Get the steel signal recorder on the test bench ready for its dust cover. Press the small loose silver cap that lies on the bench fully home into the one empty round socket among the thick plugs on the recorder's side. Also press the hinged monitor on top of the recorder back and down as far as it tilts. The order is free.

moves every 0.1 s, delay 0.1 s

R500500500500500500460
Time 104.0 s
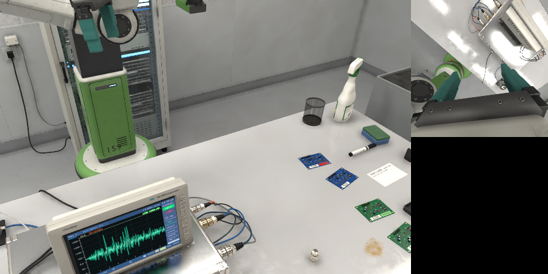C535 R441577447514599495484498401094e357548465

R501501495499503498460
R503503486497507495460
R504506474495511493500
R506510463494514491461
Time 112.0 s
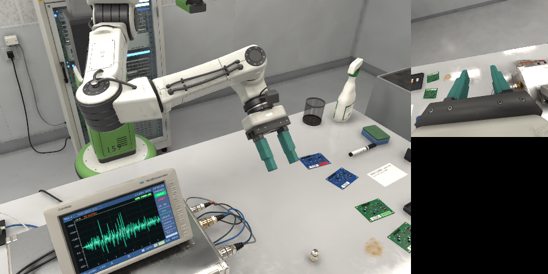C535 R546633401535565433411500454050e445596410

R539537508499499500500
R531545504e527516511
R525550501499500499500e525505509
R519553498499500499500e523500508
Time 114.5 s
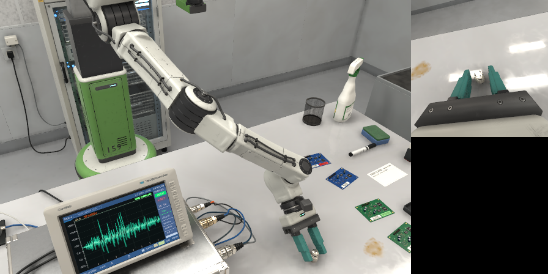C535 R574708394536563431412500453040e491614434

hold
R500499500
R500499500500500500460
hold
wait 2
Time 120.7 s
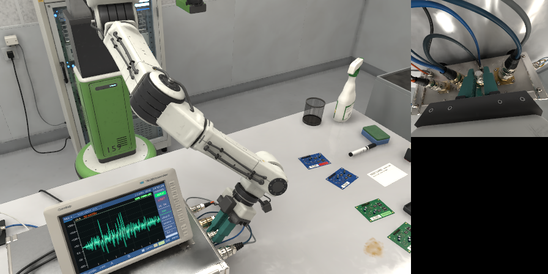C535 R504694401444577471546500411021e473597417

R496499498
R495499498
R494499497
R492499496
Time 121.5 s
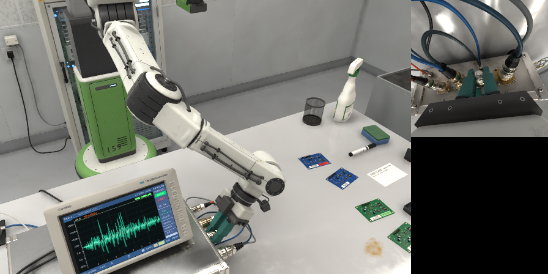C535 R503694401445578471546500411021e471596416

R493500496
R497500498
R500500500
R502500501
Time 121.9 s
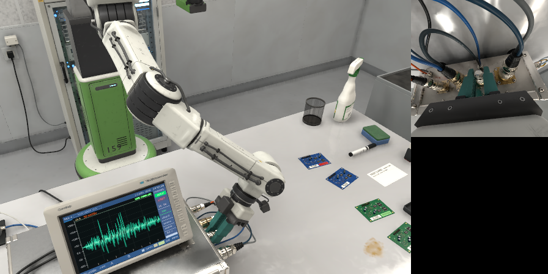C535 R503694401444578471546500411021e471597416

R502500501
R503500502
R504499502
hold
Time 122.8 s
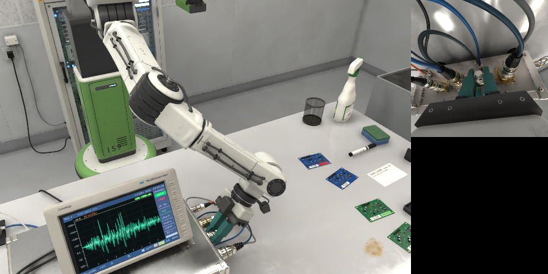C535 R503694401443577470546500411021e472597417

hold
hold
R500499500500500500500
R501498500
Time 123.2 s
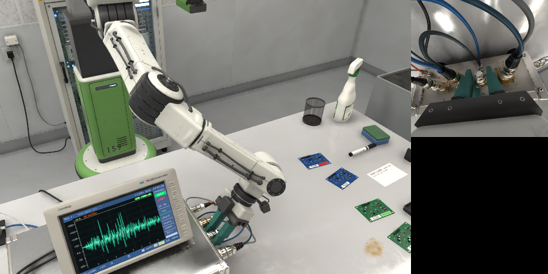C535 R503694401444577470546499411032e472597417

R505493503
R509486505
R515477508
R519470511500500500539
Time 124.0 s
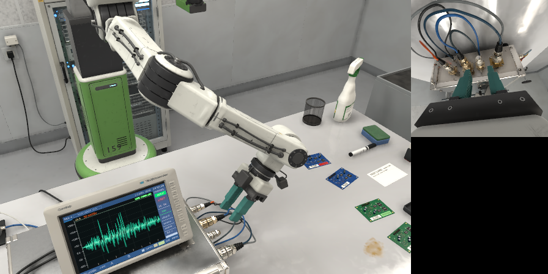C535 R515675407444577470546499411042e478587418

R514474508
R509483505
R505491502
hold
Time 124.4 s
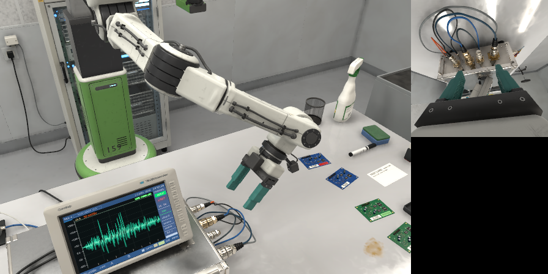C535 R520666410444577470546500411071e481581419

hold
hold
hold
hold
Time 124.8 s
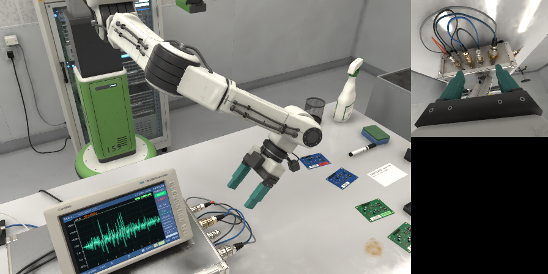C535 R521666410444577470546500411071e482581419

hold
hold
hold
hold
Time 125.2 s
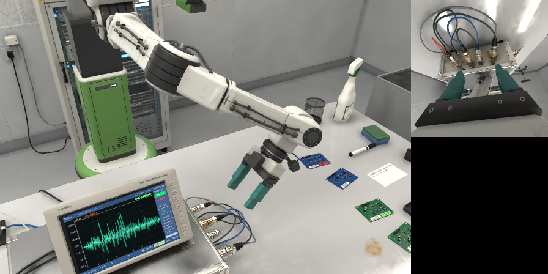C535 R521666410443577470546500411071e482581419

hold
hold
hold
hold
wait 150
done
